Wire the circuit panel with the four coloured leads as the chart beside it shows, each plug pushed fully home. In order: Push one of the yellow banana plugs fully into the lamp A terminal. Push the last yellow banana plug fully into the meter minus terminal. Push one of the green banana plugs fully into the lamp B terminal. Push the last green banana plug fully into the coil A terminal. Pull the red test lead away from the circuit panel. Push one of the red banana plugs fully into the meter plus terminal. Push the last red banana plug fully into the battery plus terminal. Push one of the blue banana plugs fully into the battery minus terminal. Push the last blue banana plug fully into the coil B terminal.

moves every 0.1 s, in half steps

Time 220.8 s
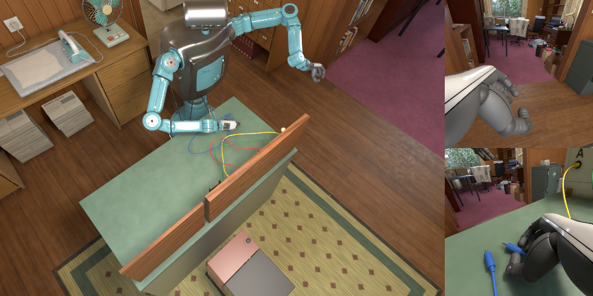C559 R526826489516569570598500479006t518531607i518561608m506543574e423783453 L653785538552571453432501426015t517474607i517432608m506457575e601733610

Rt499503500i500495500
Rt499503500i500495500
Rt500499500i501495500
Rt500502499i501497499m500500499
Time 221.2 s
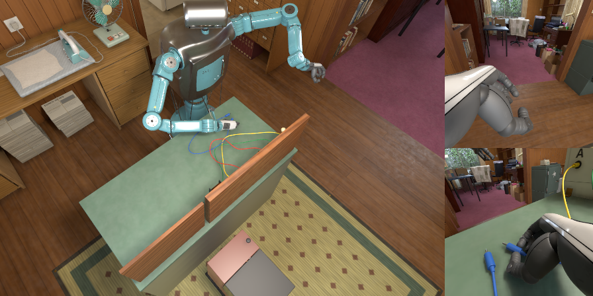C559 R526825489516569570598500478003t518532607i518557608m506543574e423783453 L653785539552571453432501426015t517474607i517432608m506457575e601733610

Rt500507496i501494496m500500497
Rt501512495i502491494
Rt501512495i502490494m500500497
R498498500m500500497
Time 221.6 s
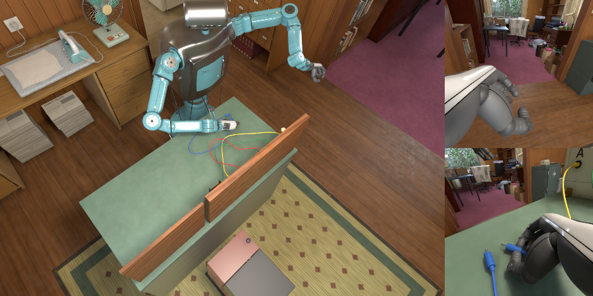C559 R526826489516569570598500479001t518534606i520556608m506544573e423783453 L653785538552571453432501426015t517474607i517432608m506457575e601733610

R499490496500502500500
R501472488502506502500t500509496i500491495m500500497
R501454478501514506500t500506498i499494497m500500497
R502442470502522509500t500505498m500500497
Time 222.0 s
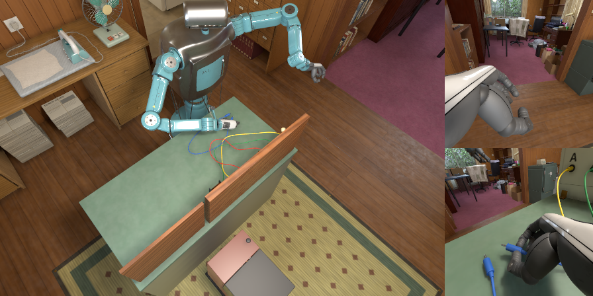C559 R526820486518569570596502474002t518534606i519556608m506545571e422780452 L653785538552571453432501426015t517474607i517432608m506457575e601733610

R504440464504530511500m500500497
R506444462503534513500m500500497
R506450464505536513500t500506497i501493496m500500497
R507456467507536514500t501507497i502492496m500500497
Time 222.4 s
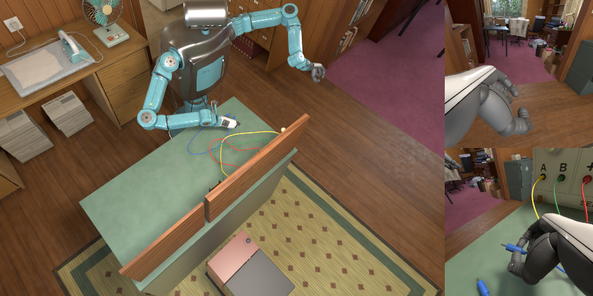C559 R527808479528570566587511452001t518534606i518556608m506545567e420774449 L653785538552571453432501426015t517474607i517432608m506457575e601733610

R507462469507536514500t501508496i502491495m500500497
R507464469508536512500t501507497i502492496m500500497e506480491
R507466469508536512500t501506497i501493496m500500497
R507468467510534512500t500505498i500494497
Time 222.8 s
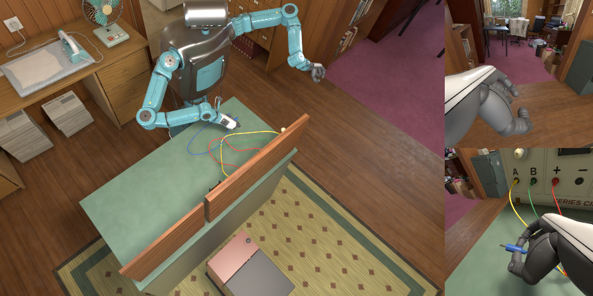C559 R529801472538569561570522432001t518534606i520556608m506545564e421770448 L653785538552571453432501426015t517474607i517432608m506457575e600733610

R507472467512534511500
R508474465510536510500t501505498
R509478467510536510500
R509480465512536509500
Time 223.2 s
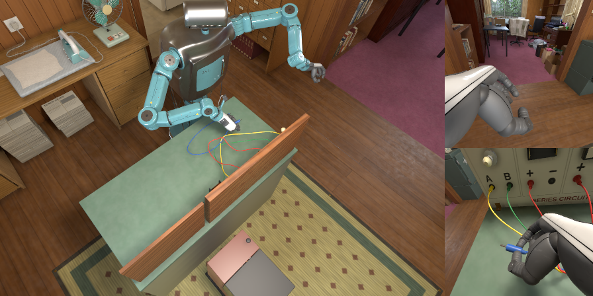C559 R531795464548568555548533418001t517534606i518556609m506545563e424769446 L653785538552571453432501426015t517474607i517432608m506457575e601733610

R510484463513536507500
R510488463513536507500
R508490461513536507500
R510494461513534505500
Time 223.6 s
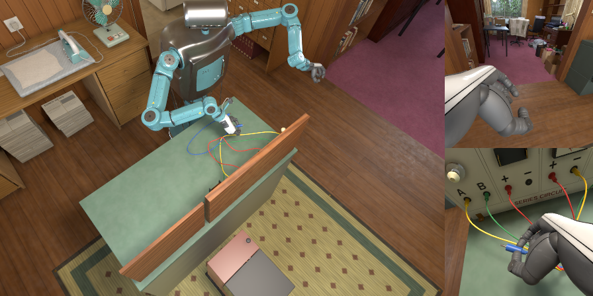C559 R533792456559565548523543413001t517534606i518556609m506545563e429768446 L653785538552571453432501426015t517474607i517432608m506457575e601733610

R511496459514534503500
R511498459514536503500
R511502459514536503500
R511506457514536501500
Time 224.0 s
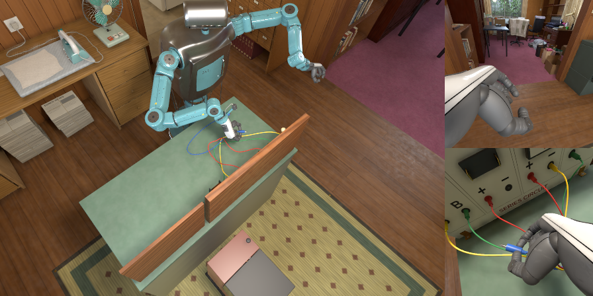C559 R536791447568562538499552415001t517534606i518556609m506545563e433769445 L653785538552571453432501426015t517474607i517432608m506457575e601733610

R512508455514536501500i501493496e518500500
R512510455515536499500t501506497e518500500
R512510455515536499500t500505498
R514510454513536497500t501506497
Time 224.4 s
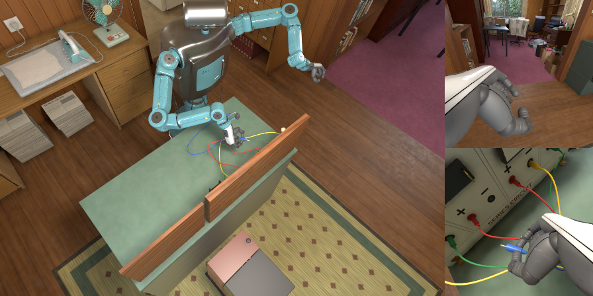C559 R539793436577559525478562424001t517534606i518556609m506545563e437770445 L653785538552571453432501426015t517474607i517432608m506457575e600732610

R516510454513534495500t500505498
R516512452513536495500t501506497
R519512451513536495500t501507497i502491495
R525514450511536494500t501509496i502490494
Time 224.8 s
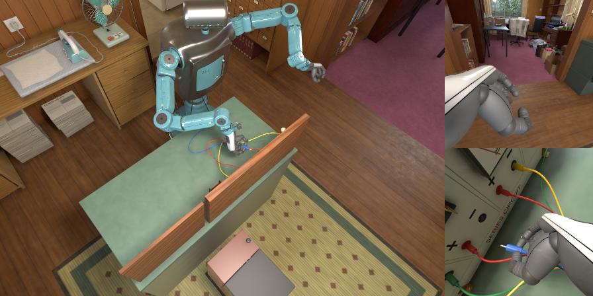C559 R543795426584554510462570439001t517535606i518556609m506545563e443772446 L653785538552571453432501426015t517474607i517432608m506457575e600732610

R527514451511534494500
R528512455509530494500t501511495i502489493
R526510463508524493500
R518508475503516495500
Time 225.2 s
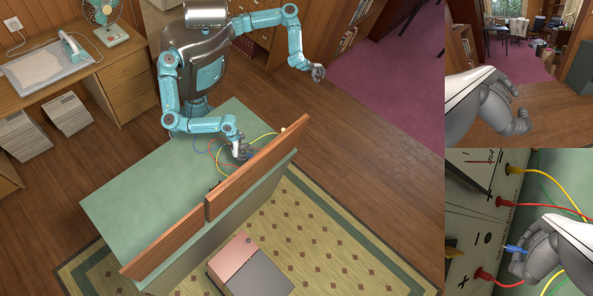C559 R548798415587550495454576454001t516535606i518556608m506545563e451773448 L653785538552571453433501426015t517474607i517432608m506457575e600732610

R509504488501508496500e510496500
R503500495t502507497i502491495
R500500498500502500500t501504498i501494496
hold
